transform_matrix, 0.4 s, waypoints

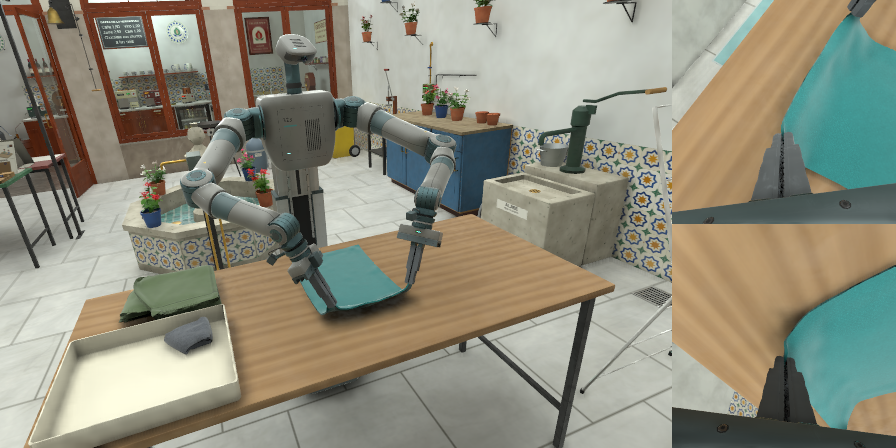R 763 -117 81, 22 39 -89, -82 58 5, 2. L 751 147 82, 25 -37 -90, -77 -63 5, 2. Base. Camera 1693 -371 728, -88 27 -39, 32 94 -7
right matrix: -0.533 -0.816 0.224 0.763 -0.719 0.577 0.387 -0.117 -0.445 0.046 -0.894 0.081; gripper: 0.002
left matrix: 0.583 -0.774 0.247 0.751 -0.681 -0.631 -0.371 0.147 0.443 0.048 -0.895 0.082; gripper: 0.002
base: 0.000 0.000 0.000

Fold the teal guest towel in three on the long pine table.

right matrix: -0.477 -0.844 0.244 0.753 -0.726 0.535 0.433 -0.119 -0.496 0.029 -0.868 0.091
left matrix: 0.525 -0.806 0.273 0.741 -0.694 -0.591 -0.411 0.147 0.493 0.026 -0.870 0.091; gripper: 0.000
